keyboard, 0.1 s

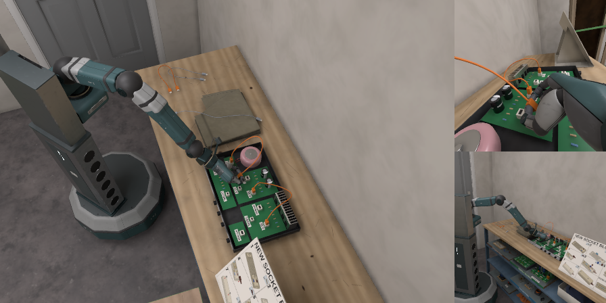R 64 1357 773, 75 63 20, 30 -5 -95, 2, tips 18 34 105, 18 58 107, 7 45 63. Base. Camera 1410, 0 83 55, 100 0 0

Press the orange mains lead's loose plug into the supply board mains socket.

> d5 w1 x2 thumb 0 -3 3 index 0 2 1
